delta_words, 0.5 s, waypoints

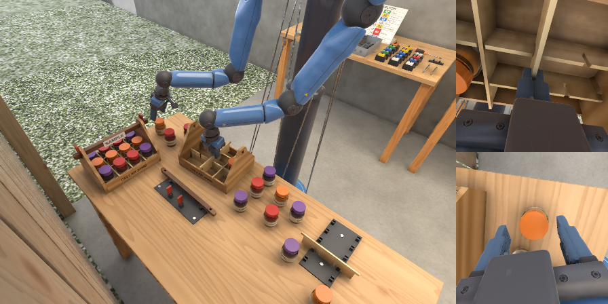R -343 810 1120, -31 94 14, 43 0 90, 68. L -44 863 886, 11 98 13, -79 1 62, 4. Base. Camera 1759, 1 69 72, 100 -1 0

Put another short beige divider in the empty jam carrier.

R right 0 L down 19 close 4 B500500500
